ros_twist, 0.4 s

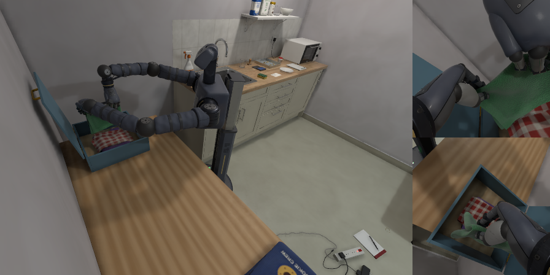R 620 -46 1032, 21 -39 -90, -43 79 -44, 5, tips 12 32 125, 22 50 125, 5 52 126, -13 48 122, -27 49 110. L 750 29 1033, 25 -36 -90, -50 74 -44, 3, tips 18 -34 125, 22 -53 127, 4 -51 127, -13 -48 122, -28 -49 110. Base. Camera 253 1101 1690, -16 -77 -62, -99 13 9

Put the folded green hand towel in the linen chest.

right_twist: {linear: {x: 0.020, y: -0.033, z: -0.048}, angular: {x: -0.04, y: -0.03, z: 0.00}}
right_gripper: {position: 0.000}
right_thumb: {thumb_x: 0.000, thumb_y: 0.000, thumb_z: 0.000}
right_index: {index_x: 0.000, index_y: 0.000, index_z: 0.000}
right_middle: {middle_x: 0.000, middle_y: 0.000, middle_z: 0.000}
right_ring: {ring_x: 0.000, ring_y: 0.000, ring_z: 0.000}
right_little: {little_x: 0.000, little_y: 0.000, little_z: 0.000}
left_twist: {linear: {x: 0.019, y: -0.034, z: -0.049}, angular: {x: -0.06, y: -0.04, z: 0.00}}
left_gripper: {position: 0.000}
left_thumb: {thumb_x: 0.000, thumb_y: 0.000, thumb_z: 0.000}
left_index: {index_x: 0.000, index_y: 0.000, index_z: 0.000}
left_middle: {middle_x: 0.000, middle_y: 0.000, middle_z: 0.000}
left_ring: {ring_x: 0.000, ring_y: 0.000, ring_z: 0.000}
left_little: {little_x: 0.000, little_y: 0.000, little_z: 0.000}
cmd_vel: {linear: {x: 0.000, y: 0.000}, angular: {z: 0.000}}
